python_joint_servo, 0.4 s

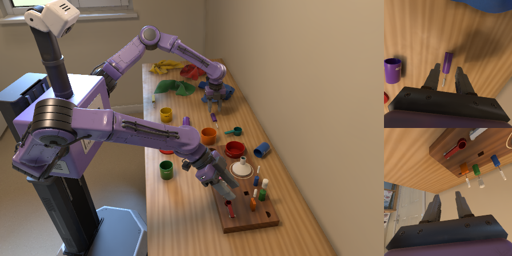R joints 146 17 26 97 83 43 -110, 662 -204 182, 69 -14 -71, 20 98 0, 37. L joints 136 41 15 81 -24 -74 -46, 555 416 57, 0 -1 -100, 95 31 0, 38. Torso joints 692. Base. Camera 634 -765 844, -13 78 -61, 99 16 0
right.servo_j([2.541, 0.298, 0.453, 1.695, 1.449, 0.747, -1.927])
right.gripper.move(0.037)
left.servo_j([2.376, 0.708, 0.260, 1.415, -0.417, -1.284, -0.805])
left.gripper.move(0.038)
torso.move(0.692)
base.move(0.000, 0.000, 0.000)

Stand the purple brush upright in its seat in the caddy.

left.servo_j([2.371, 0.728, 0.260, 1.410, -0.444, -1.296, -0.813])
